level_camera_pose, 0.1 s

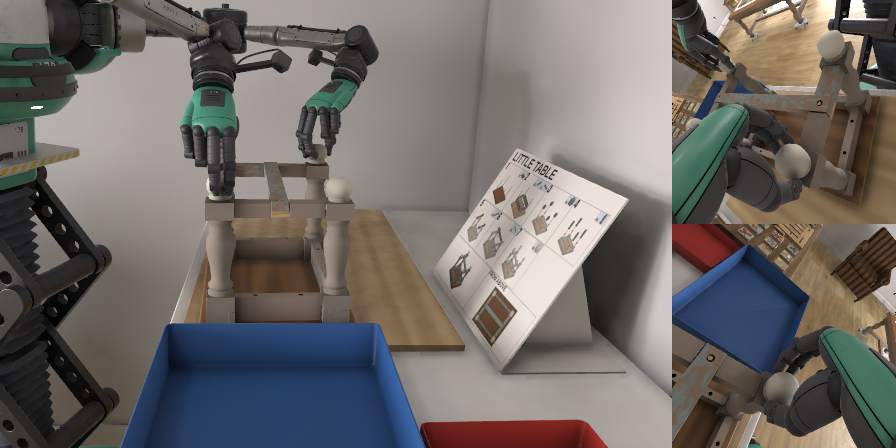R -155 208 928, 1 100 1, 11 1 -99, 33, tips 16 22 124, 24 69 125, 6 72 125, -10 43 56, -22 42 51. L -24 207 1238, 0 100 0, 61 0 80, 34, tips 14 -22 124, 25 -72 125, 6 -70 125, -10 -43 55, -22 -42 51. Base. Camera 459, 1 27 96, 100 -4 0
R461552482501600501511501401033t500500500i500500500m500500500r500500500l500500500 L494552560500600500561500580034t500500500i500500500m500500500r500500500l500500500 B500500500

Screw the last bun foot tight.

R461552483501600501557500418036t499498500i500502500m500502500r500499500l501499501 L494552560500600500515500599037t501502500i500498500m500498500
